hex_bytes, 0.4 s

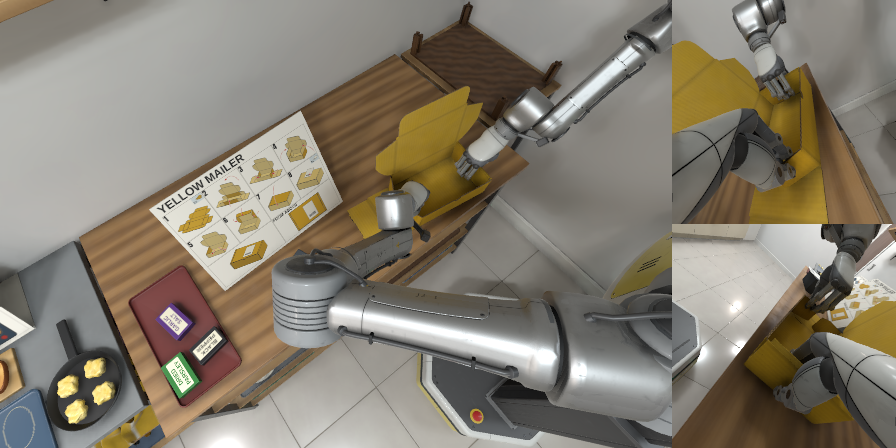R 367 890 588, -2 99 11, -85 4 -53, 5, tips 18 46 133, 25 67 135, 7 67 134, -11 65 130. L 165 856 439, -3 100 9, -59 6 -80, 0, tips 17 -41 134, 26 -54 136, 7 -54 134, -12 -53 132. Base. Camera 916, -4 90 43, 100 5 0

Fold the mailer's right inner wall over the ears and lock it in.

7F7804807800800800FFF7F78137F88008008008008008008008008007F57FE826800800800FFF8008008008048057FE7FE80E800800800800800800800
